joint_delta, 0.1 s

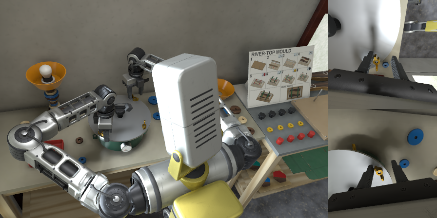R joints 96 3 -89 42 -87 96 -150, 581 -56 913, 0 -1 -100, 16 -99 0, 46. L joints 107 40 -99 110 103 -87 -42, 404 136 912, 1 0 -100, -94 35 0, 46. Torso joints 309. Base. Camera -272 316 1769, 60 -38 -71, -44 -89 11

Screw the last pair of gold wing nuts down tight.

R498528502585501495557500 L490505498467493498463500 B500500500
